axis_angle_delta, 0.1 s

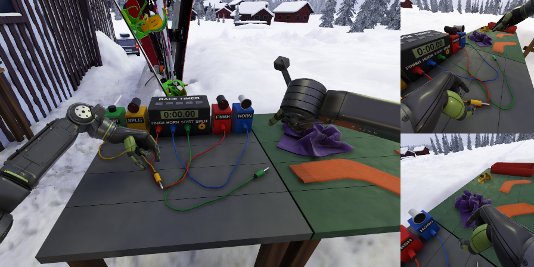R 589 -306 939, 63 18 -76, 26 -97 -1, 19, tips 15 23 124, 15 70 125, 7 44 74, -10 40 66, -21 39 60. L 565 90 837, -49 -42 -76, -68 73 3, 19, tips 15 -23 124, 15 -71 125, 6 -43 74, -10 -40 66, -21 -39 59. Base. Camera 111 -11 1218, 84 -10 -54, -11 -99 0

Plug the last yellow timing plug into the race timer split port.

right position: 0.0 0.0 0.0; thumb: 0.0 0.0 0.0; index: 0.0 0.0 0.0; middle: 0.0 0.0 -0.1; ring: 0.0 0.0 0.0; little: 0.0 0.0 0.0
left position: -0.8 -0.5 -0.8; rotation: -0.03 -0.04 -1.00 9.5; gripper: 1.9; thumb: 0.0 0.0 0.0; index: 0.0 0.0 0.0; middle: 0.0 0.0 0.0; ring: 0.0 0.0 0.0; little: 0.1 0.0 0.0
base: 0.0 0.0 0.0
